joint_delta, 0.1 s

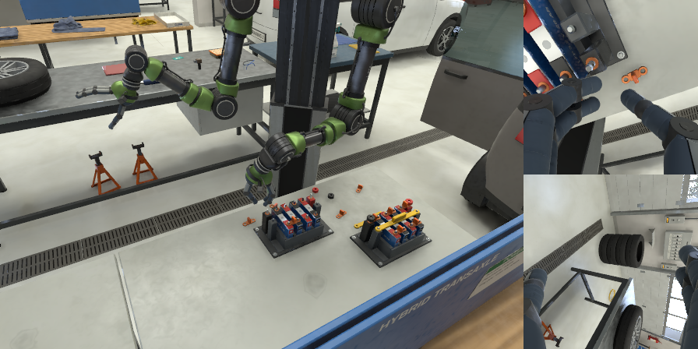R joints 61 5 126 0 -109 -1, 337 -673 388, 44 -76 -47, 24 -41 88, 126, tips 0 -75 146, 12 74 147, -12 74 147. L joints -36 1 97 27 -74 134, 395 -68 143, -5 5 -100, 16 -99 -6, 19, tips 0 19 146, 12 -17 146, -12 -18 146. Torso joints 841. Base. Camera 1259 94 911, -79 -15 -60, -20 98 3

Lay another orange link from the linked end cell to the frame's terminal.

R500500501500500500500i500500500m500500500 L443521371495631509501t500500500i500500500m500500500
